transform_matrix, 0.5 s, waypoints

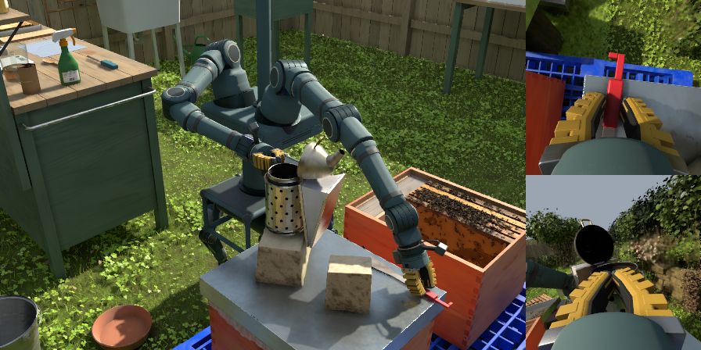R 426 481 926, 33 92 21, 94 -34 1, 0. L 293 899 661, 2 47 -88, 100 -4 0, 22. Camera 1355 1426 1620, -60 -64 -48, -73 69 -2
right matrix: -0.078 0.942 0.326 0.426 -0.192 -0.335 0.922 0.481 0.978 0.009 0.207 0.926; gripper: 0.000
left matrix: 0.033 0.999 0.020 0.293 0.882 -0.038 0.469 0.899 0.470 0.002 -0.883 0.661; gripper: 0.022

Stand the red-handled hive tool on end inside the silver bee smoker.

right matrix: -0.063 0.942 0.329 0.427 -0.178 -0.334 0.925 0.480 0.982 0.000 0.189 0.917
left matrix: 0.033 0.999 0.020 0.294 0.882 -0.039 0.469 0.889 0.470 0.002 -0.883 0.660; gripper: 0.014
